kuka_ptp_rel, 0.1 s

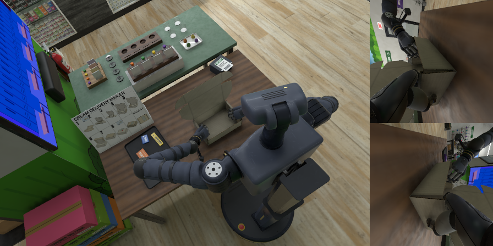R joints 11 49 -47 117 36 -33 -52, 450 -129 835, 67 0 -74, 0 100 0, 7, tips 13 39 122, 22 61 124, 4 62 124, -13 62 121, -27 63 110. L joints 77 50 -128 117 -24 -27 43, 457 123 842, 67 0 -74, 1 100 0, 7, tips 16 -41 122, 21 -64 124, 4 -64 124, -12 -64 121, -28 -66 109. Torso joints 750. Base. Camera -156 301 2111, 50 -9 -86, -49 -85 -19

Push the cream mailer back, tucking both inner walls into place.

R: PTP_REL {A1 -0.13, A2 -0.12, A3 -0.10, A4 -0.26, A5 -0.14, A6 0.25, A7 -0.09}
R: GRIP(0.0)
R: SET_thumb({thumb_x -1.2, thumb_y -2.0, thumb_z 1.1})
R: SET_index({index_x 0.0, index_y 1.6, index_z 0.6})
L: PTP_REL {A1 -0.46, A2 -0.06, A3 0.22, A4 -0.29, A5 -0.31, A6 0.04, A7 0.10}
L: GRIP(0.0)
L: SET_thumb({thumb_x -0.8, thumb_y 0.1, thumb_z 1.2})
